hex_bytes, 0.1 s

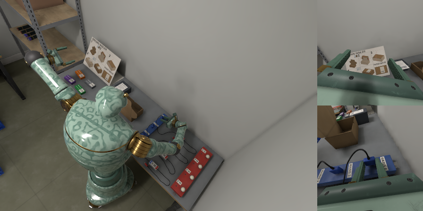R 269 1332 849, -65 49 58, 67 0 75, 31. L -524 990 1134, 73 7 68, 60 41 -69, 110. Base. Camera 1394, 14 80 59, 99 -17 0

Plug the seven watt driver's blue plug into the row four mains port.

7F5800807800800800FFF800800800800800800000800800800
